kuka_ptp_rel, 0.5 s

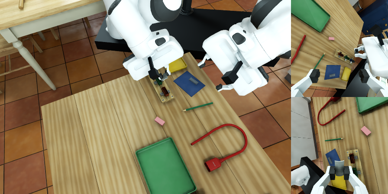R joints 34 4 3 139 77 18 -49, 500 -50 169, 22 56 -80, 33 -82 -48, 16. L joints -71 55 90 140 -47 20 -153, 541 103 242, 20 -68 -71, -43 -71 56, 80. Camera 936 -1 737, -50 -14 -86, -19 98 -6

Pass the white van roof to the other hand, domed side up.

R: PTP_REL {A1 16.26, A2 3.72, A3 -17.85, A4 -2.90, A5 -55.97, A6 9.69, A7 39.62}
R: GRIP(12.4)
L: PTP_REL {A1 -6.69, A2 -8.15, A3 5.64, A4 1.70, A5 -4.27, A6 6.28, A7 -1.05}
